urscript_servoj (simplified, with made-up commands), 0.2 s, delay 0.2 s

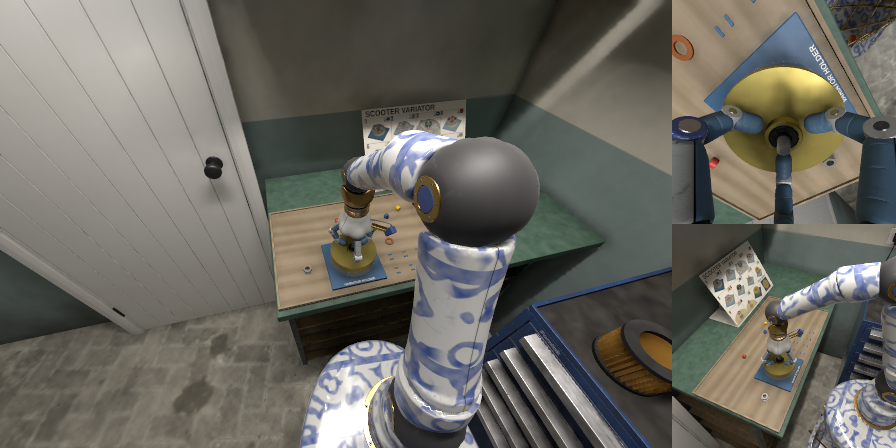R joints 6 14 12 115 -4 52 -110, 450 27 75, 0 0 -100, -46 89 0, 45, tips 0 -31 133, 26 15 133, -27 15 133. Torso joints 480. Base. Head -8 47. Camera 19 140 645, 68 -10 -73, -14 -99 0
servoj([0.1072, 0.2450, 0.2032, 1.9991, -0.0672, 0.9084, -1.9125])
rq_move(174)
set_thumb([0.000, -0.031, 0.133])
set_index([0.026, 0.015, 0.133])
set_middle([-0.027, 0.015, 0.133])
set_torso([0.480])
set_base([0.000, 0.000, 0.0000])
set_head([-0.1426, 0.8138])

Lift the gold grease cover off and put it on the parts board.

servoj([0.1066, 0.2493, 0.2029, 2.0032, -0.0689, 0.8980, -1.9114])
rq_move(204)
set_thumb([0.000, -0.023, 0.133])
set_index([0.018, 0.010, 0.133])
set_middle([-0.018, 0.011, 0.133])
set_head([-0.1442, 0.8143])
